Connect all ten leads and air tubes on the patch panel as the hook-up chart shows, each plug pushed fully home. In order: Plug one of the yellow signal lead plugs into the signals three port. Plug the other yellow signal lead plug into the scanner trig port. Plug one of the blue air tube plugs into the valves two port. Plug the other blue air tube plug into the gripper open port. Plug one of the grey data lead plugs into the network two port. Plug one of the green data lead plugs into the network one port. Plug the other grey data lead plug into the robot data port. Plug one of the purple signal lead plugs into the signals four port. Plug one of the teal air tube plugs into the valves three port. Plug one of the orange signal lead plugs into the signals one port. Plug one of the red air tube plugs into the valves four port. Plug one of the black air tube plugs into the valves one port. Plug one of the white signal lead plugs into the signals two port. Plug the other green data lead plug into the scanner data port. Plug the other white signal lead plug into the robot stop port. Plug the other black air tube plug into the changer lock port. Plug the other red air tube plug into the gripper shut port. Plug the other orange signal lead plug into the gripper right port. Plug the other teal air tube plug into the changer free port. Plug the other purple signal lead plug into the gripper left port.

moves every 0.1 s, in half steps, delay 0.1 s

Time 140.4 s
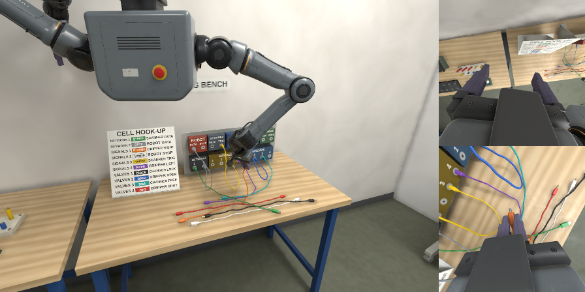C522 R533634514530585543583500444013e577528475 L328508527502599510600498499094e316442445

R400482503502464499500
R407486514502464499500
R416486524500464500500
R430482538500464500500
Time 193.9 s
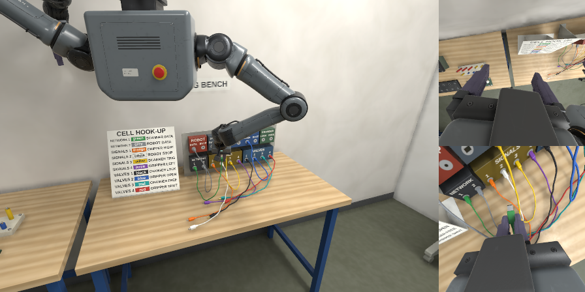C522 R501627527502585553600500497015e568542462 L328508527502599510600498499094e316442445

R468486598498464501500
R472496594498468501500
R480504575498476501500
R485506550498484501500
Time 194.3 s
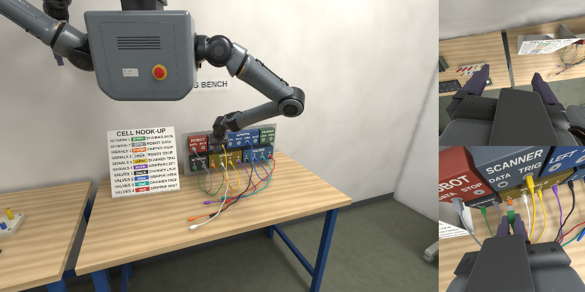C522 R494624549488585552597500524015e569542474 L329508527502599510600498499094e316442445

R491506526498492501500e494508524
R498504513500496500500
hold
R500500500
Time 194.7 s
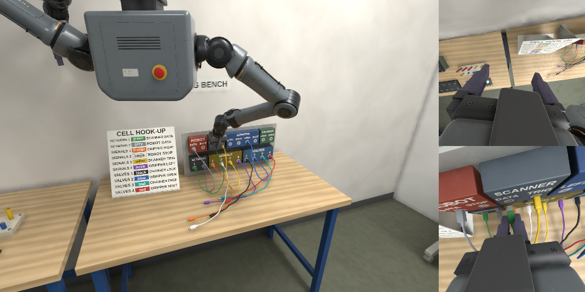C522 R491625556483585550595500532015e567544479 L328508527502599510600498499094e316442445

hold
hold
R495500507
R492502512497500500500
R493502514
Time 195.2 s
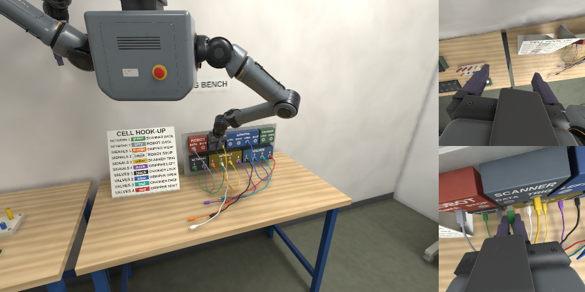C522 R491625557483585550595500532015e567545479 L329508527502599510600498499094e316442445

R496500514
R495498512
R495500512
R495500510501500502500
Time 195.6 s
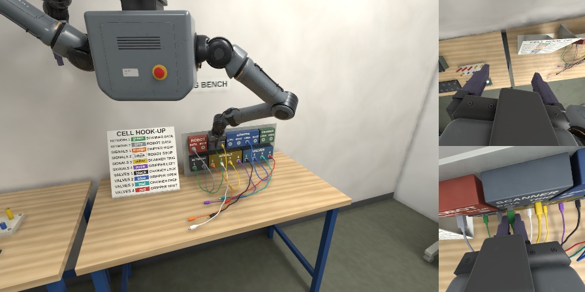C522 R490625559484586549595500532015e565547481 L329508527502599510600498499094e316442445

hold
hold
R495500510
R493500516
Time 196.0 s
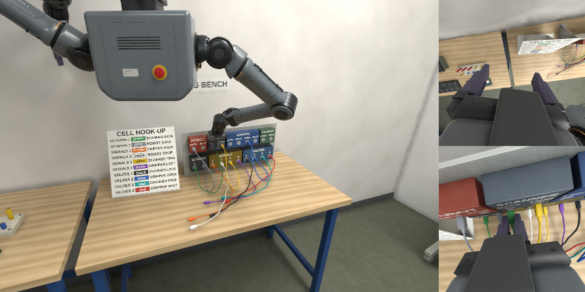C522 R490625560484586549595500532015e565547482 L329508527502599510600498499094e316442445

R491500523
R489500528
R489500525498500501500
R491498521496500501500
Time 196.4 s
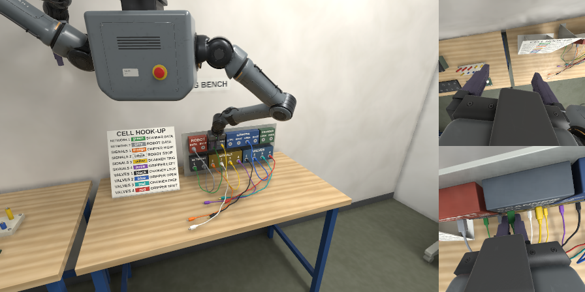C522 R489625561484586548595500532015e564548483 L329508527502599510600498499094e316442445

R491498521497500500500
R491500518
R495500507505502503500
R499502498510502505500
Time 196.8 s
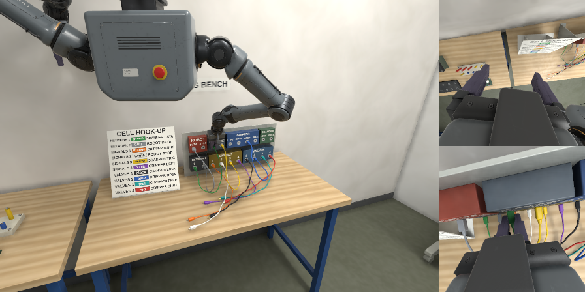C522 R489625561485588545595500532015e563549484 L329508527502599510600498499094e316442445

R499500496
hold
R499500496500498500500
hold
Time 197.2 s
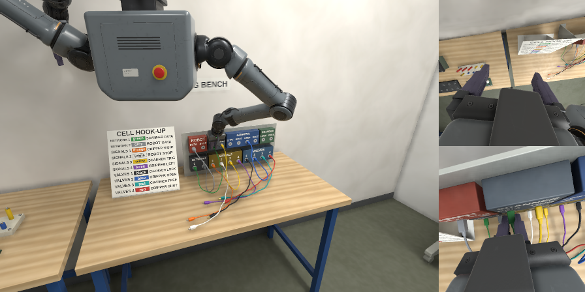C522 R489625561484586549595500531015e564548482 L328508527502599510600498500094e316442445

hold
R499500496500500500511
hold
hold
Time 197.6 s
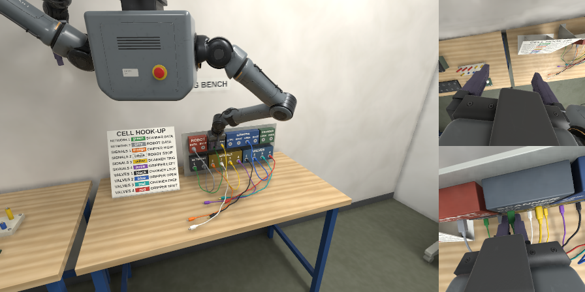C522 R489625561484585549595500531015e565548482 L328508527502599510600498500094e316442445

hold
R502496496
R504480489500498500500
R506464476500494500500
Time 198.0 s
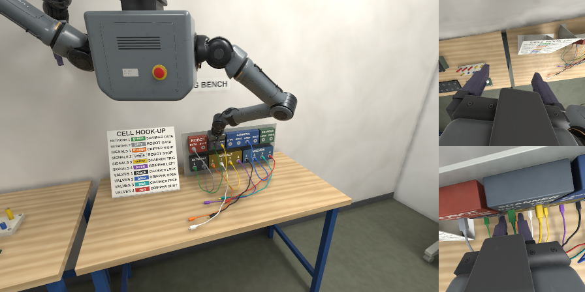C522 R489624560483585549595500532026e565547482 L328508527502599510600498499094e316442445

R508460459500482500500
R506464445500470500500
R501478436500464500500
R494494434498462501500
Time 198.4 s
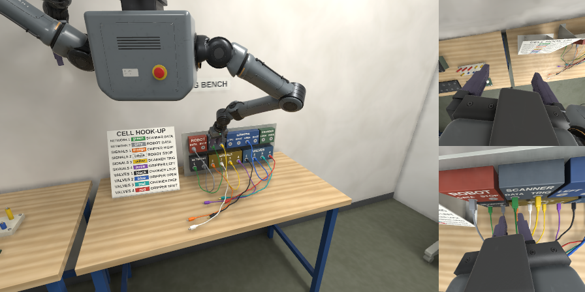C522 R491616550476585546588500547026e572538479 L329508527502599510600498499094e316442445

R491506431500462500500
R493514427500462500500
R490522420500462500500
R487528419501464502500
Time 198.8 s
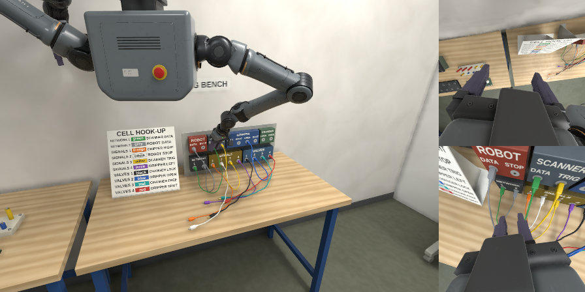C522 R489618534463586537571500571026e577528475 L328508527502599510600498499094e316442445

R484534414500462503500
R484536414500462500500
R482534413500462500500
R479536410500462500500
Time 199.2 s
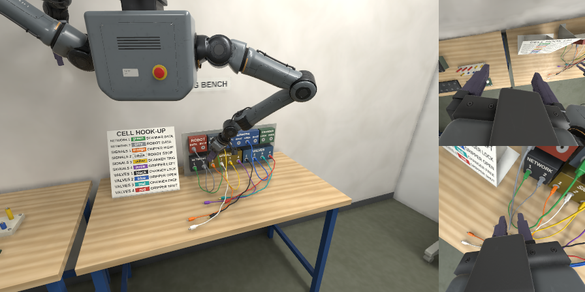C522 R486626515454585525547500588026e578526471 L329508527502599510600498499094e316442445

R480538412500462500500
R479538413498462501500
R477538414498462501500
R477538414500462500497
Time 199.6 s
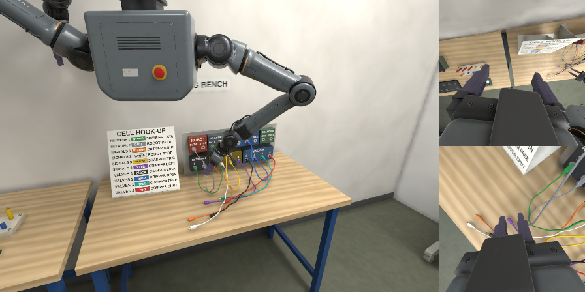C522 R481634495448585510519500598026e576529468 L328508527502599510600498499094e316442445

R478538416500464500500
R480540415500464500500
R479540413500462500500
R477540414500462500500e476538497
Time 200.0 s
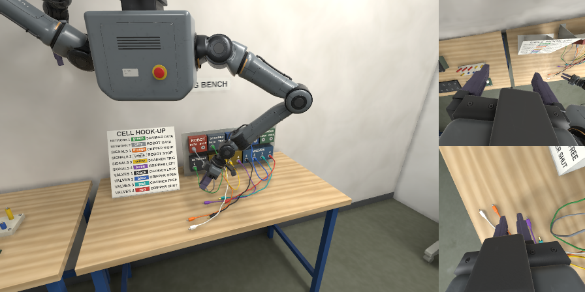C522 R477643476447585495491500600023e572536465 L328508527502599510600498499094e316442445

R478542416500462500500
R480542417500462500500
R478544419499464498500
R480546427499466498500
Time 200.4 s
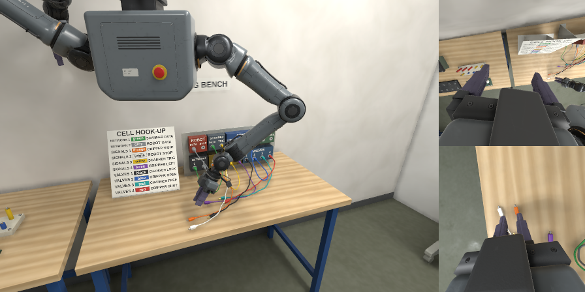C522 R472652457451585480462500593023e567545463 L328508527502599510600498499094e316442445

R487544451500472500500
R495538473500480500500
R498522488500490500500
R499508496
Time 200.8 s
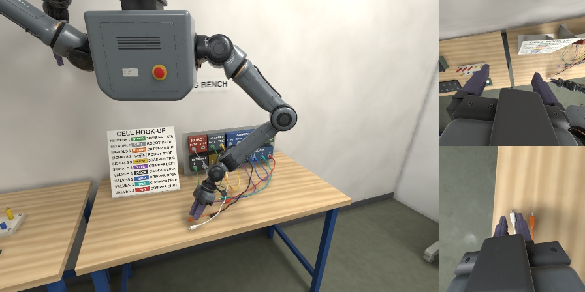C522 R470661448456585471445500584023e560553462 L328508527502599510600498499094e316442445

R502504499
hold
hold
hold
R500526500
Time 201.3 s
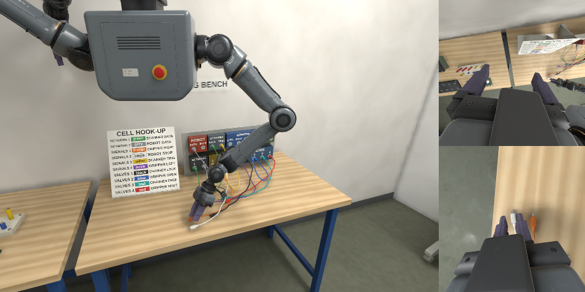C522 R470662447456585471445500584023e559554462 L328508527502599510600498499094e316442445

R500550500
R497550500
R500540500
R501526502
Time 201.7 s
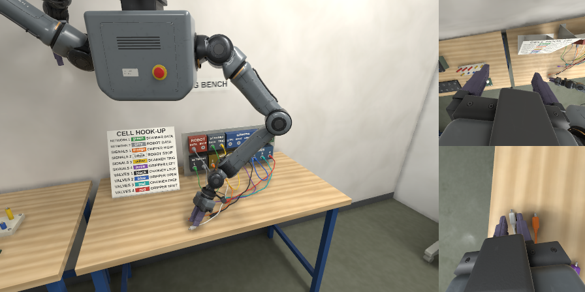C522 R469670447456585471445500584023e555558462 L328508527502599510600498499094e316442445

R501512502
R500504500
hold
R500500500499502498477
